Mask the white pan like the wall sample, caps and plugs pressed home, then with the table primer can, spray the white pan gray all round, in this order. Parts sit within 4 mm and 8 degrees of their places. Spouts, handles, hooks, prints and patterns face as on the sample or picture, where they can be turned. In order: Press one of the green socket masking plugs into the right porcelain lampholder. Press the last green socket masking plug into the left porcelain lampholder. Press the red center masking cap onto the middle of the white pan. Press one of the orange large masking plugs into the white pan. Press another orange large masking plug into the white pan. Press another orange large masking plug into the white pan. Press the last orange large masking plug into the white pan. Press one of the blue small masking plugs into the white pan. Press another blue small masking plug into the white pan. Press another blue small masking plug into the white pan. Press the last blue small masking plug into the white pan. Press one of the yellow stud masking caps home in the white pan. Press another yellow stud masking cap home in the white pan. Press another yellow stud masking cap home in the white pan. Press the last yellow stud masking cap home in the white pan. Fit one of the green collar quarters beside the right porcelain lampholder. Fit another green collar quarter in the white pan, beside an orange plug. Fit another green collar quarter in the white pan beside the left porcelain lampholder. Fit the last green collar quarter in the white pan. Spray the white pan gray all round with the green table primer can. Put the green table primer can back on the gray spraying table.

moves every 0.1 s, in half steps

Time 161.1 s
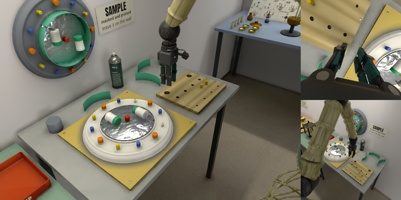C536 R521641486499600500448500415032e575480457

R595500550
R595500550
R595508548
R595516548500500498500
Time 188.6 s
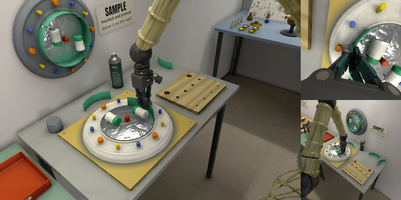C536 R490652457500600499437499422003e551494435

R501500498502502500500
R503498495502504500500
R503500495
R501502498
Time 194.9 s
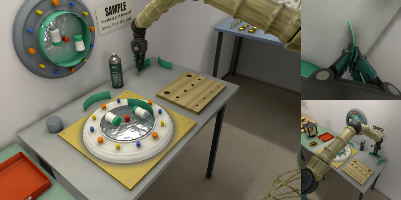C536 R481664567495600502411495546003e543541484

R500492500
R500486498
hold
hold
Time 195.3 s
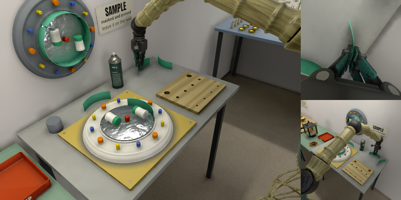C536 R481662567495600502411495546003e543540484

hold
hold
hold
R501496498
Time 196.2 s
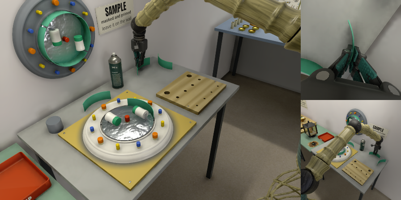C536 R481662567495600502411495546003e543540483

R501464496
R497436480
R494418460500502498500
R493410440500504498500
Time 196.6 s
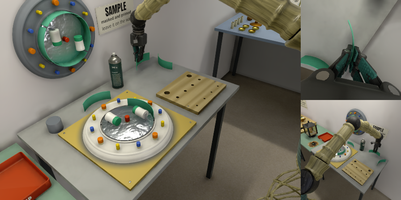C536 R480650563495600502411495546003e544530479

R495420423500506498500
R498438408500506498500
R499458395500506498500
R500478386499506496500
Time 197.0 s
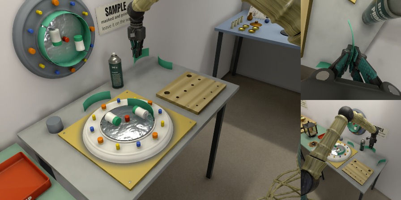C536 R480636545496600502413495550003e545514463

R502490384499506496500
R500498383500506498500
R496498386498506499500
R490500385498506499500
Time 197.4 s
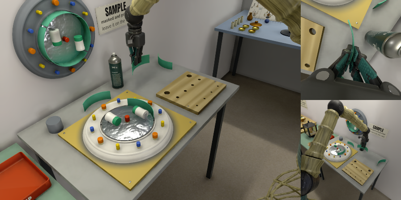C536 R480635520497600502416496554003e544506445

R480500387498506499500e487488415
R470500390500506498500e485496415
R461500392500504498500e486502421
R453498396498504499500e484510426
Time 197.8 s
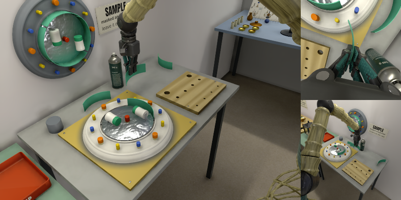C536 R473635496498600502418498557003e541504427

R446498400498506499500e483516430
R442500401500506498500
R442502401500506498500
R444504401498506500500
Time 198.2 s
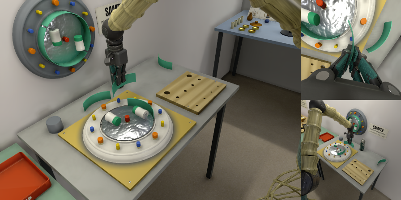C536 R461635474500600501421499561003e537508411

R449508403498506500500
R458510414
R467514428500502500500
R484510459498502500500
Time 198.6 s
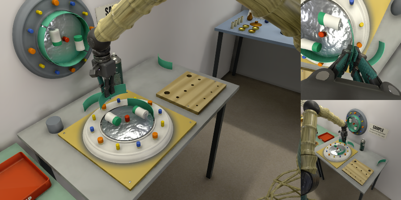C536 R452638455500600501423500563003e535513400

R497504486
hold
R500498502500500500500
hold
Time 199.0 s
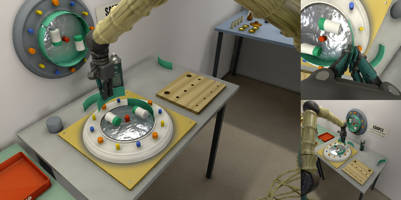C536 R451638453500600500423500564003e535513399

hold
hold
hold
hold
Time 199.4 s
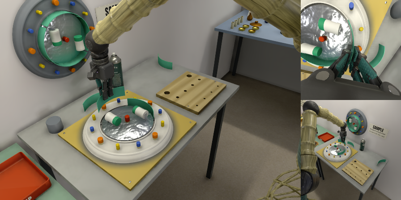C536 R451638453500600500423500564003e535513399

R500500502
hold
hold
hold
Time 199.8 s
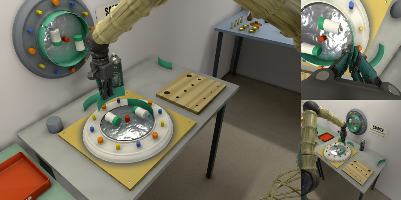C536 R451639454500600500423500564003e535513400

R501510498
R503524495
R503538497
R501544498
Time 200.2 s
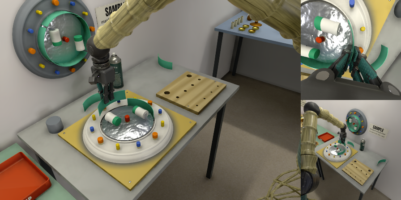C536 R452645453500600500423500564003e533515400

R500540500
R500530500
R500522500
R502520500
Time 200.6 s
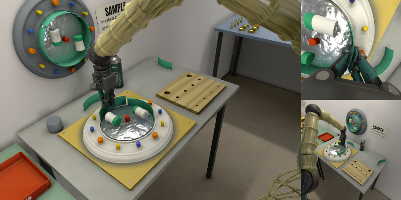C536 R452651453500600500423500564003e531519401

R500520500
R500518500
hold
hold
hold
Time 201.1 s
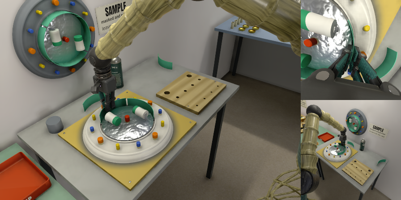C536 R452654453500600500423500564003e530521402

hold
R500500498
hold
hold
R500500498
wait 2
R500500500500500500512
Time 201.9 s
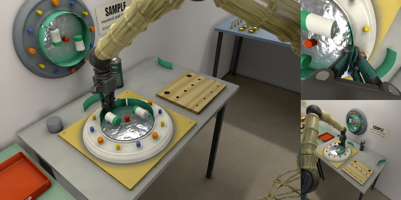C536 R452654453500600500423500564004e530521402

hold
hold
R502500500
hold
hold
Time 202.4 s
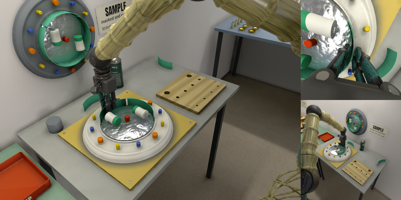C536 R452654453500600500423500564018e530521402

hold
R500472498
R497446503500500500512e515476486
R483440523503502503500
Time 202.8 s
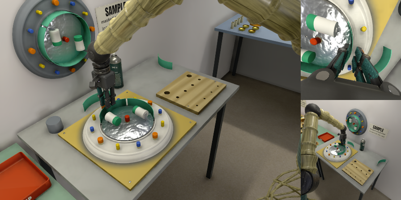C536 R451647454500600500423500564026e532519400

R468456543506506507500
R450472562508508508500
R444484572509510510500
R442496574511510510500
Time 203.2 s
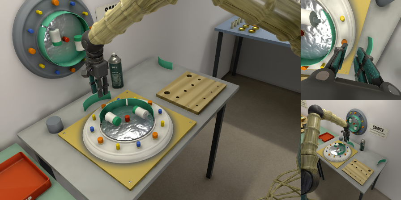C536 R442642465494600505427493568030e530521405

R444508574511510512500
R447532569511510512500
R453548561511508510500
R464556546508506508500
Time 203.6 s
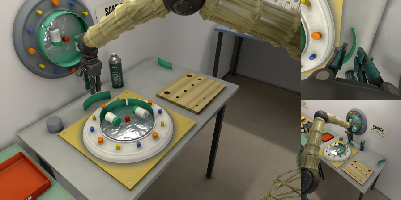C536 R429648481488598514433482572030e524533412

R475552531506504507500
R489532513503502503500
hold
hold
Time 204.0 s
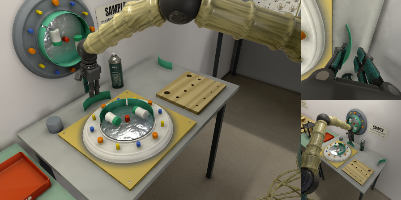C536 R427654484486598515434479573030e522540415

hold
R501518506
R503534512
R502540510
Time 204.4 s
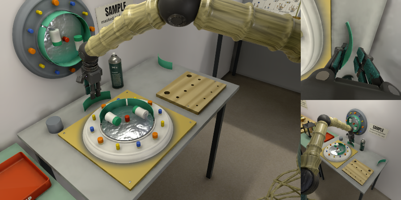C536 R428659486486598515434479573030e521542417

R501532504
R500524500
R500514498500498500470
R500502498
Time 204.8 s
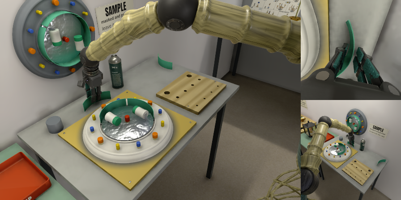C536 R427664486486598515434480572018e520545418

R502492500
hold
R500502500
R498492500
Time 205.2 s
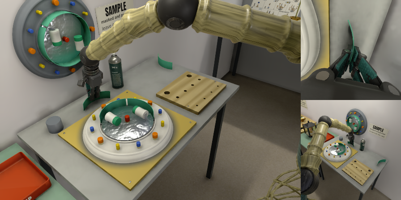C536 R427663486486598515434480572003e520545418

R500484500
R501486498
hold
R500500500
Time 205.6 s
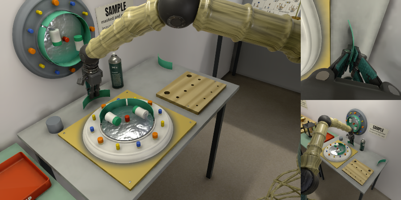C536 R428661486486598515434479572003e521543418

hold
hold
hold
R500484498
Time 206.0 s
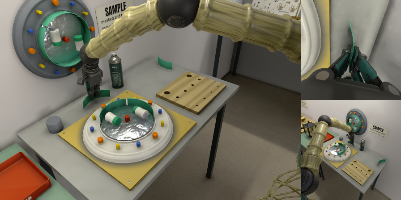C536 R428660486486598515434479572003e521543418

R501466496
R506438484500488500500
R511420470498472499500
R519412452495456495500
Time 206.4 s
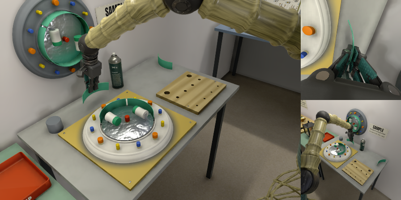C536 R429647481485598512424480562003e524533416

R524420438494442491500e538416495
R528436423496436491500
R533454409496434491500
R538472404498434490500
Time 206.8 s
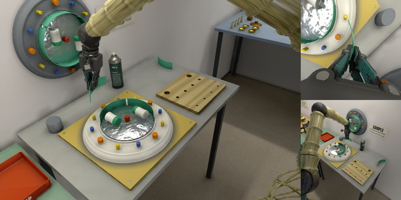C536 R436634464487599504403486521003e532516414

R539486400498432490500
R540496397498432490500
R540500397498434490500
R540500397500434490500
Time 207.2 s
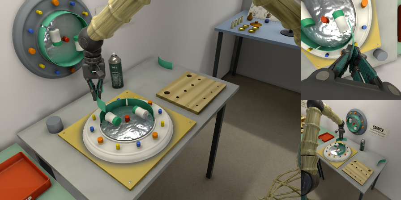C536 R444633443493600498404492472003e539506410

R540504397502434491500
R539512400502434491500
R538516404502436493500
R534526415503448495500
